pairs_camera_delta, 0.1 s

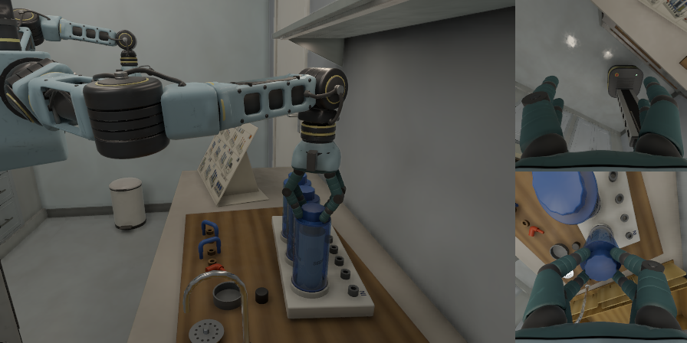R 105 71 617, 0 95 32, 94 11 -33, 26, tips 19 -22 131, 19 20 131, -19 22 131, -19 -23 131. L -466 -258 1243, 0 95 31, 67 23 -70, 112, tips 19 66 131, 19 -66 131, -19 -66 131, -19 66 131. Base. Camera 470, 0 -95 -32

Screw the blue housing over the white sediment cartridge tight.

R: position x=+0 y=+1 z=+1 rotation rx=+0.0 ry=+14.7 rz=+5.0 grip=-19 thumb thumb_x=+0 thumb_y=+12 thumb_z=-4 index index_x=+0 index_y=-16 index_z=-6 middle middle_x=+0 middle_y=-18 middle_z=-7 ring ring_x=+0 ring_y=+16 ring_z=-6 | L: position x=+0 y=+0 z=+0 rotation rx=+0.0 ry=+0.0 rz=+0.1 | base forward=+0 left=+0 turn_left=+0.0
